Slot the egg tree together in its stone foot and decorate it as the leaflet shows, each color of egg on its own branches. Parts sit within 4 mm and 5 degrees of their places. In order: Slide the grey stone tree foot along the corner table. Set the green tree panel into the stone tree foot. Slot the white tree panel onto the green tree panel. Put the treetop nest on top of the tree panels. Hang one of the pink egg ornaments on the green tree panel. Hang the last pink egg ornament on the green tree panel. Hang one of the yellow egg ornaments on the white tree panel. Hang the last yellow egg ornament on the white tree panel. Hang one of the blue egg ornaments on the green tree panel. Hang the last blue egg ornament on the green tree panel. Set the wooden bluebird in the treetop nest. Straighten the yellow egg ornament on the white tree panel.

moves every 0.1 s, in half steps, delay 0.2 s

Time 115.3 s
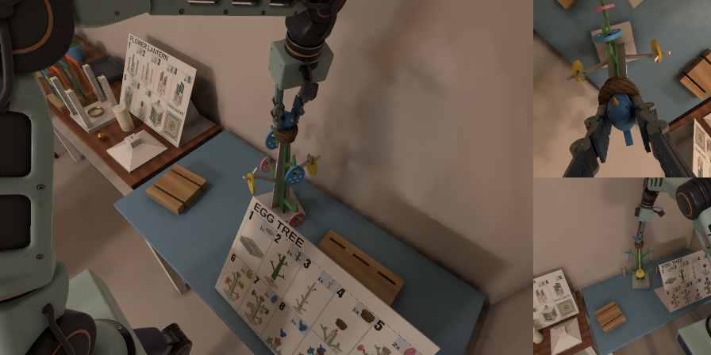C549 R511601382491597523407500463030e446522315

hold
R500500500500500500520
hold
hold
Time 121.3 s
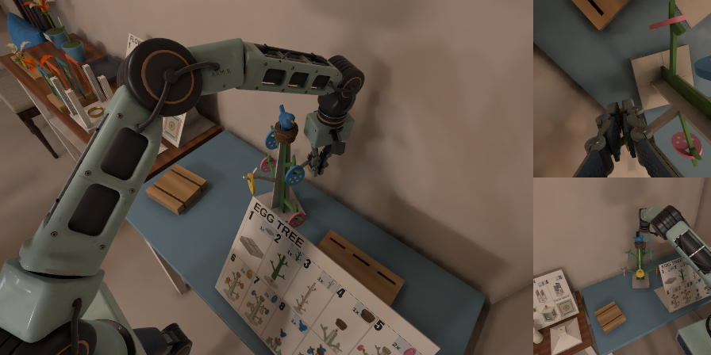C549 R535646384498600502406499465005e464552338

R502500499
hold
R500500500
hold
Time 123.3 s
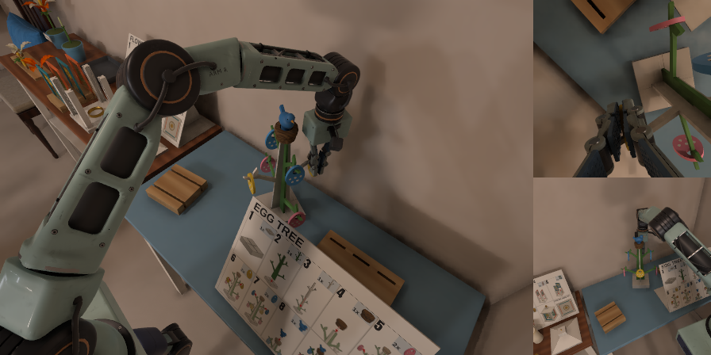C549 R534646384498600504406500465005e464552337

R500504500511500504500
hold
R500502500
R500502500500500500500
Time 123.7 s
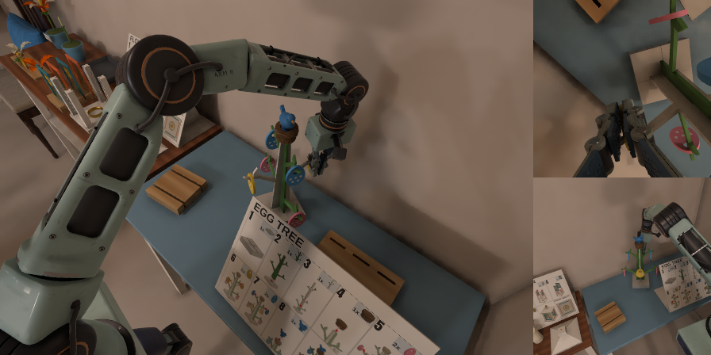C549 R534647384495599512406499465005e466549335

hold
hold
hold
R500502500500500500516
hold
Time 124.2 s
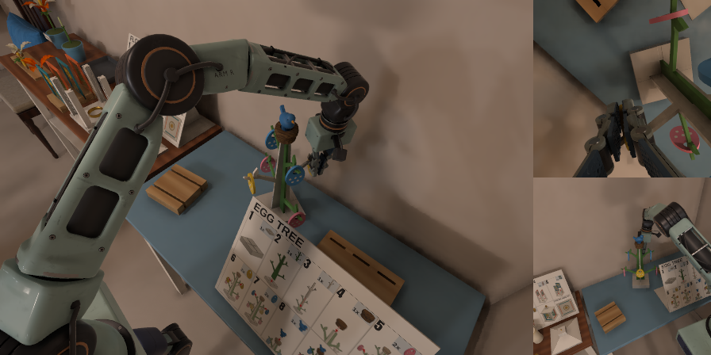C549 R534647384495599512406499465005e466549334

hold
hold
hold
hold
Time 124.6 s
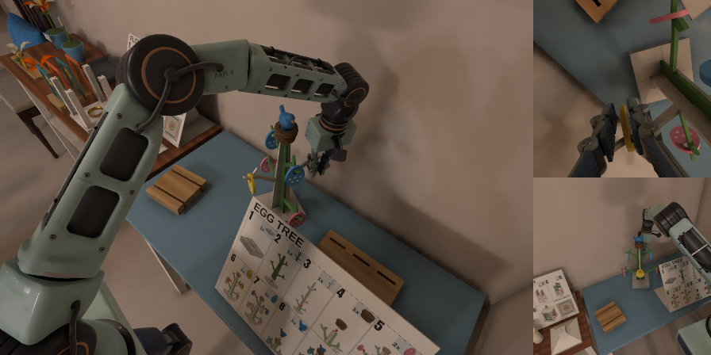C549 R534647384494599512406499465022e466549334

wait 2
R501478497
R502454495
R505428487
R508414480500500500540
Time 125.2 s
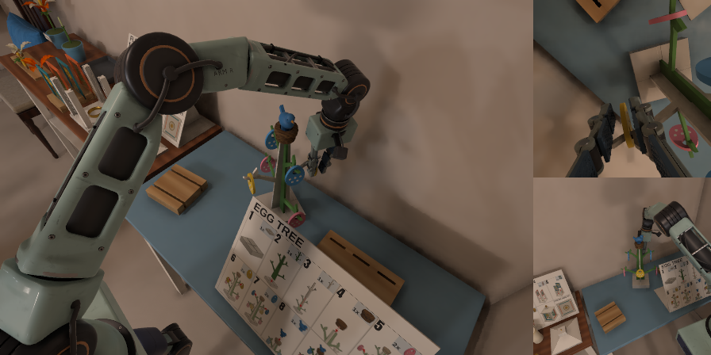C549 R535644384495599512406499465022e465548334

R517408465500500500540e497468475
R524410449498500501540
R521416437499500503540
R516418431501500502540
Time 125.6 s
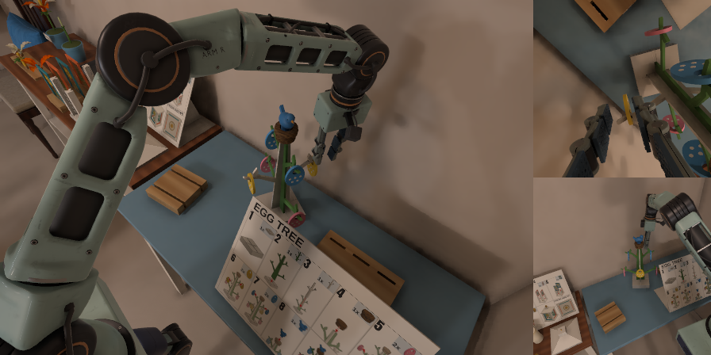C549 R538623376495599512406500465042e464540327

R495416438500500500534
R472412449
R450412469
R437414483
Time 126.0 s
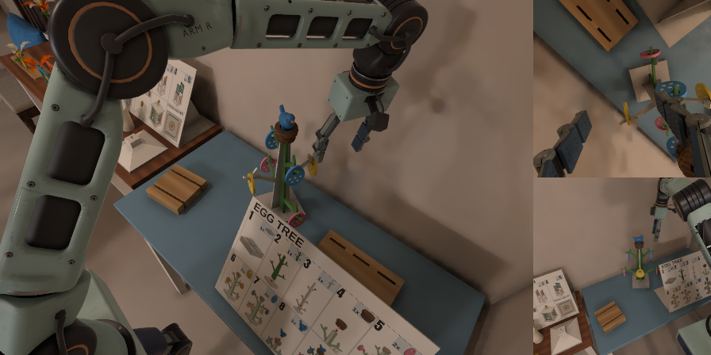C549 R537604363495599513406500465090e461529318

R433418494
R431418499
R442426499
R453436498
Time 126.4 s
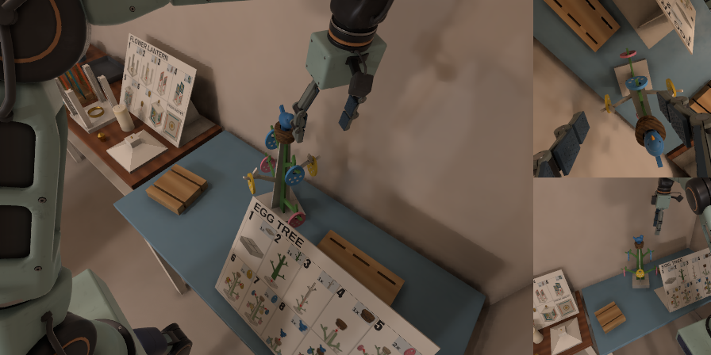C549 R523586361495599513406500465090e450520309

R466452498
R475466499
R488482499
hold
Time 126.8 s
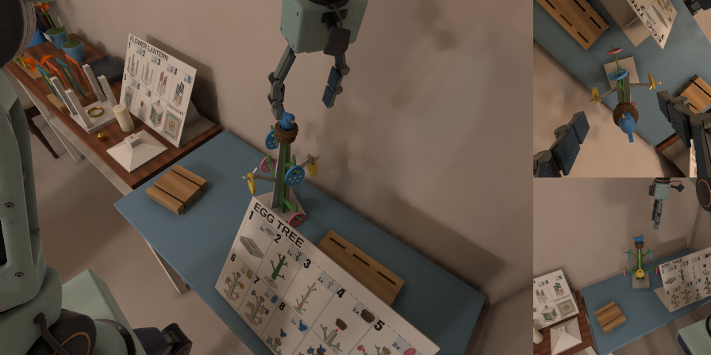C549 R516575361495599513406500465090e446517305

hold
hold
hold
hold
